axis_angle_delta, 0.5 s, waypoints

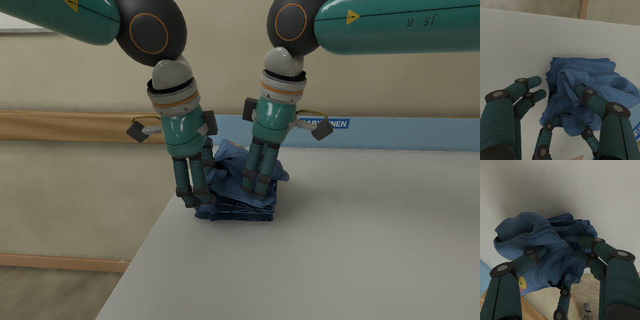R 544 -33 889, 21 14 -97, -94 28 -17, 46, tips 0 -31 145, 12 36 146, -12 30 146. L 529 58 883, 29 -14 -95, 95 -6 30, 47, tips 0 31 145, 12 -36 146, -12 -29 147. Base. Head 0 24. Camera 201 0 1073, 91 0 -41, 0 -100 0

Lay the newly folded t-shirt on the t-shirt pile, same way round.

right position: -0.5 0.0 2.4; rotation: -0.50 0.10 0.86 4.5; gripper: 4.4; thumb: 0.0 0.0 0.0; index: 0.0 -0.6 0.0; middle: 0.0 0.0 0.0
left position: -2.0 0.3 0.9; rotation: 0.09 1.00 0.00 4.1; gripper: 4.5; thumb: 0.0 0.0 0.0; index: 0.0 0.5 0.0; middle: 0.0 0.0 0.0
base: 0.0 -0.1 0.0
